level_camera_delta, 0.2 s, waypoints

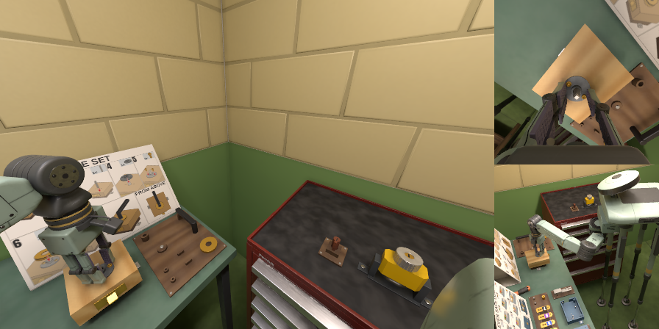R -346 383 250, 0 100 0, -3 0 100, 35. Base. Camera 474, 0 42 91, 100 0 0

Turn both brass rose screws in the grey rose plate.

R500500500500519500496 B500500500
